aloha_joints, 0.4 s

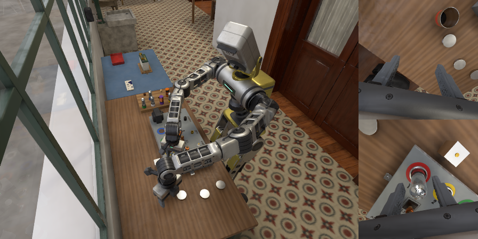R joints 86 -17 -93 45 -91 86 15, 482 126 118, 0 0 -100, 73 -68 0, 52. L joints 104 33 -120 42 -65 84 -59, 591 363 193, 0 0 -100, -90 -44 0, 68. Torso joints 435. Base. Camera 697 768 1020, -27 -68 -69, -92 38 -2
[1.818, 0.575, -2.096, 0.738, -1.141, 1.473, -1.027, 0.62, 1.501, -0.294, -1.624, 0.780, -1.592, 1.502, 0.258, 0.47, 0.435, 0.000, 0.000, 0.000]

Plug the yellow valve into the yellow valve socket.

[1.818, 0.576, -2.096, 0.739, -1.141, 1.472, -1.026, 0.62, 1.546, -0.276, -1.599, 0.814, -1.571, 1.542, 0.272, 0.47, 0.435, 0.000, 0.000, 0.000]
